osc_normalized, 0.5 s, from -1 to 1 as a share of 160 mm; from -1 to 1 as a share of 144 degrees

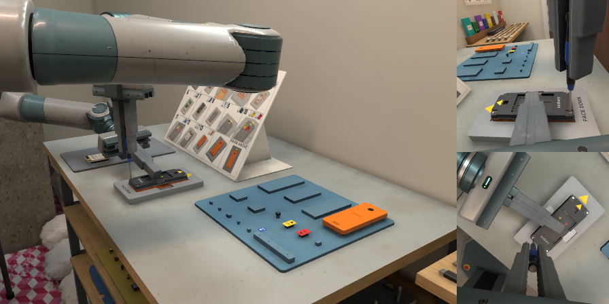R 460 -178 110, 0 0 -100, 14 -99 0, 13. L 505 -216 40, -27 -90 -33, -96 29 0, 0. Base. Camera -183 -811 402, 82 47 -33, 50 -87 0

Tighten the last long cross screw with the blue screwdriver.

[0.002, 0.010, -0.001, 0.000, 0.001, -0.422, 1.00, 0.000, 0.000, 0.000, 0.000, 0.000, 0.000, 1.00, 0.000, 0.000, 0.000]
